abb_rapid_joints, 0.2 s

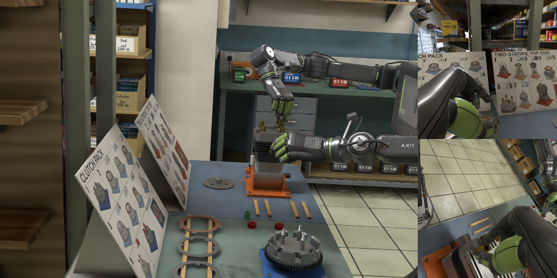R joints 93 20 -82 65 125 -90 -77, 498 -36 229, 2 2 -100, -57 82 0, 1, tips 17 35 124, 16 58 126, 6 45 63, -10 43 56, -22 42 50. L joints 54 83 -66 110 47 -3 74, 539 305 216, 46 -63 -63, -86 -15 -48, 15, tips 15 -26 124, 15 -68 125, 6 -43 74, -10 -40 66, -21 -39 60. Torso joints 460. Base. Camera 733 1591 611, 0 -96 -27, -100 -1 5
T_ROB_R: MoveAbsJ [93.0,20.1,-81.7,65.2,124.8,-90.0,-77.1], vmax, fine, tool0;
T_ROB_R: g_MoveTo 1.2;
T_ROB_R: Set_thumb [16.5,35.5,124.4];
T_ROB_R: Set_index [15.7,58.4,125.6];
T_ROB_R: Set_middle [6.4,45.0,62.7];
T_ROB_R: Set_ring [-10.0,42.8,55.7];
T_ROB_R: Set_little [-22.0,41.9,50.4];
T_ROB_L: MoveAbsJ [54.2,82.7,-65.8,109.5,47.2,-3.2,73.8], vmax, fine, tool0;
T_ROB_L: g_MoveTo 15.2;
T_ROB_L: Set_thumb [14.8,-25.6,124.4];
T_ROB_L: Set_index [15.1,-68.4,125.4];
T_ROB_L: Set_middle [6.1,-43.2,73.9];
T_ROB_L: Set_ring [-9.7,-40.0,65.6];
T_ROB_L: Set_little [-21.4,-39.1,59.7];
Set_torso [460.0];
Set_base [0.0,0.0,0.0];

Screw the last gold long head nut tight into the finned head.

T_ROB_R: MoveAbsJ [92.4,20.1,-81.8,65.3,124.4,-89.6,-77.4], vmax, fine, tool0;
T_ROB_R: g_MoveTo 0.4;
T_ROB_R: Set_thumb [17.2,47.1,120.6];
T_ROB_R: Set_index [17.8,47.2,122.1];
T_ROB_R: Set_middle [6.4,45.0,63.4];
T_ROB_R: Set_ring [-10.1,43.0,55.6];
T_ROB_R: Set_little [-21.7,42.0,50.3];
T_ROB_L: g_MoveTo 15.4;
T_ROB_L: Set_thumb [15.2,-25.3,124.7];
T_ROB_L: Set_index [14.7,-68.6,125.3];
T_ROB_L: Set_middle [6.1,-43.2,73.7];
T_ROB_L: Set_ring [-9.7,-40.0,65.7];
T_ROB_L: Set_little [-21.0,-39.2,59.1];
